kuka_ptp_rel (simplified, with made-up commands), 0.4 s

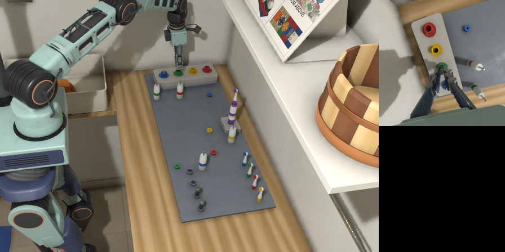R joints -41 70 6 46 -10 61 47, 550 464 99, 9 0 -100, 1 -100 0, 13. Torso joints 435. Base. Camera 204 -951 1132, 20 69 -69, 97 -22 6

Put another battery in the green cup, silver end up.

PTP_REL {A1 -0.03, A2 0.89, A3 -0.08, A4 -0.20, A5 -0.02, A6 -0.69, A7 0.04}
GRIP(8.9)
